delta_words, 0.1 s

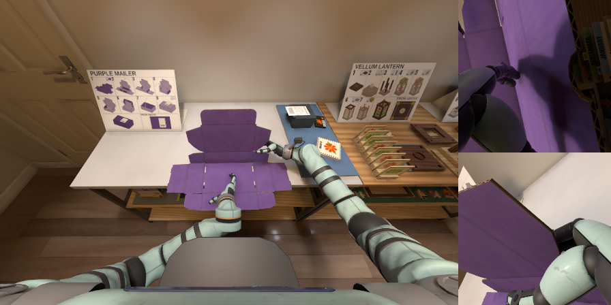R 110 503 400, -97 -2 -24, -23 35 91, 39, tips 13 13 105, 17 63 105, 3 66 105. L -39 610 267, -58 69 45, -60 1 -80, 81, tips 12 31 89, 17 -112 88, 3 -111 91. Base. Head 0 49. Camera 1411, 0 80 60, 100 0 0

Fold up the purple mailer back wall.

R down 4 near 22 tipaway 9 ccw 1 tipright 5 close 2t500500500i501499500m501496499 L left 2 down 4 tipnear 1 tipleft 1t500500500i509511507m500500500 B500500500
